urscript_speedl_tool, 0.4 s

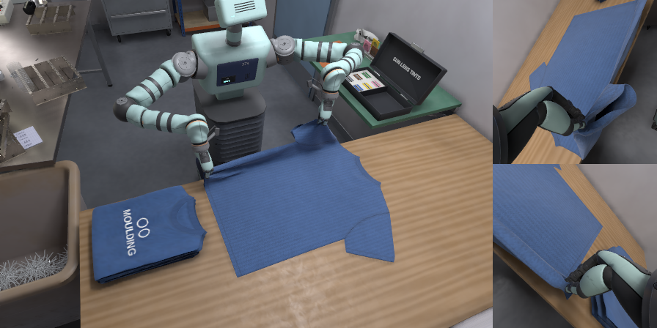R -121 915 750, -8 98 19, 34 21 -92, 0, tips 10 33 105, 18 41 105, 3 43 105. L 327 817 953, -1 94 33, -1 -33 94, 0, tips 12 -32 104, 18 -39 104, 3 -38 105. Base. Camera 985, 2 75 66, 100 -3 0

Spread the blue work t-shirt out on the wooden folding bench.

speedl(in_tool([-0.002, 0.039, -0.001, 0.24, 0.01, 0.00]), a=5) # right
rq_move(255) # right
set_thumb([0.000, 0.000, 0.000]) # right
set_index([0.000, 0.000, 0.000]) # right
set_middle([0.000, 0.000, 0.000]) # right
speedl(in_tool([-0.052, -0.134, -0.056, 0.09, 0.04, -0.09]), a=5) # left
rq_move(255) # left
set_thumb([0.000, 0.000, 0.000]) # left
set_index([0.000, 0.000, 0.000]) # left
set_middle([0.000, 0.000, 0.000]) # left
set_base([0.000, 0.000, 0.000])
